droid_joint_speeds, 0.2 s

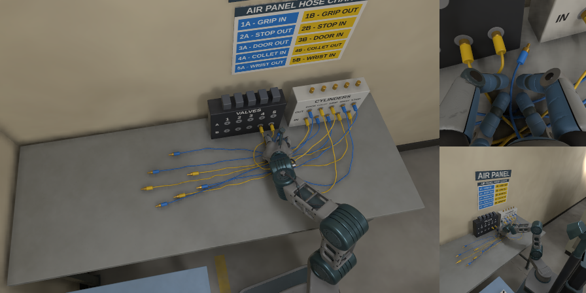R joints 29 -49 7 116 32 20 159, 681 -93 26, 63 -31 -71, -76 -42 -50, 22, tips 0 -21 158, 20 0 157, 0 20 158, -19 0 157. Torso joints 380. Base. Camera 176 332 1226, 43 -16 -89, -33 -94 1

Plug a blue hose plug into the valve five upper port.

[0.00, 0.22, 0.15, -0.42, -0.25, 0.53, -0.16, 0.86, 0.000, 0.000, 0.000, 0.000, 0.000, 0.000, 0.000, 0.000, 0.000, 0.000, 0.000, 0.000, 0.000, 0.000, 0.000, 0.00]
